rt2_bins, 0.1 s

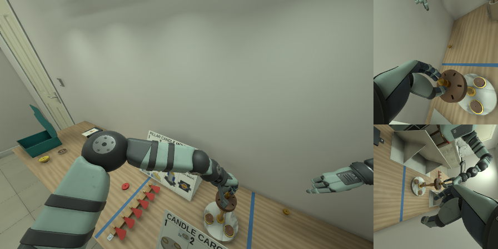R 442 -437 321, 35 11 -93, -28 96 1, 33, tips 13 7 104, 13 71 105, 5 36 62, -9 34 55. L 448 -135 247, -1 -1 -100, -50 87 0, 24, tips 13 -22 104, 20 -58 105, 5 -58 105, -8 -35 53. Base. Camera 144 4 748, 86 7 -51, 8 -100 0

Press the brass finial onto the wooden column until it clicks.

0 128 128 128 128 128 128 148 128 128 128 128 128 128 128 128 128 128 128 128 128 128 127 129 128 128 181 128 128 128 128 128 128 128 128 128 128 128 128 128 128 128
